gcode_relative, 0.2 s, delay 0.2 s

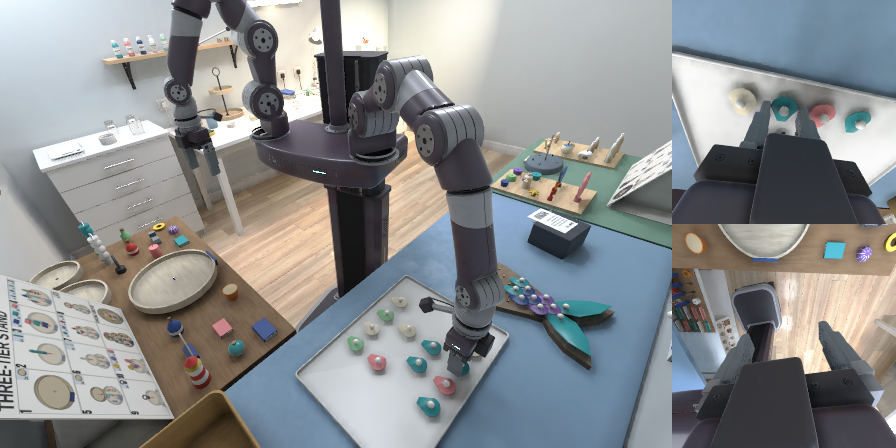R 260 -288 1099, 0 0 -100, 0 -100 0, 94. L 314 533 830, 1 0 -100, 98 -19 1, 38. Base. Camera 753 564 1489, -65 -49 -58, -55 83 -8

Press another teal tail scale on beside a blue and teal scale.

T2 G91 G1 X0.0 Y0.0 Z0.0 A0.0 B0.0 C0.0 S0.0
